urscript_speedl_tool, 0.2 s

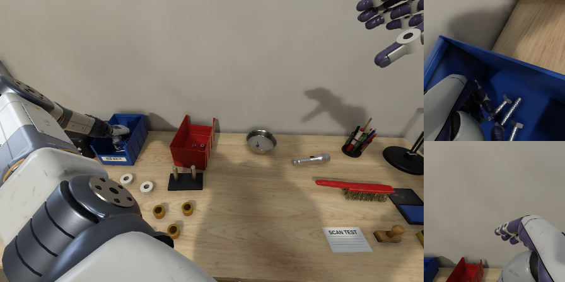R 202 51 259, -68 64 36, 25 -26 93, 96, tips 15 -12 123, 21 106 124, 4 106 125, -13 107 122, -28 104 102. L -419 619 646, -16 98 8, -46 0 -89, 10, tips 17 -30 107, 17 -65 108, 7 -44 74, -10 -40 66, -21 -39 60. Base. Camera 649, 0 68 74, 100 0 0

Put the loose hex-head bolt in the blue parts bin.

speedl(in_tool([0.000, 0.000, 0.000, 0.00, 0.00, 0.00]), a=5) # right
rq_move(0) # right
set_thumb([0.000, 0.000, 0.000]) # right
set_index([0.000, 0.000, 0.000]) # right
set_middle([0.000, 0.000, 0.000]) # right
set_ring([0.000, 0.000, 0.000]) # right
set_little([0.000, 0.000, 0.000]) # right
speedl(in_tool([-0.030, 0.004, -0.182, 0.00, 0.00, 0.00]), a=5) # left
rq_move(225) # left
set_thumb([0.000, 0.011, 0.000]) # left
set_index([0.000, 0.000, 0.000]) # left
set_middle([0.000, 0.000, 0.000]) # left
set_ring([0.000, 0.000, 0.000]) # left
set_little([0.000, 0.000, 0.000]) # left
set_base([0.000, 0.000, 0.00])
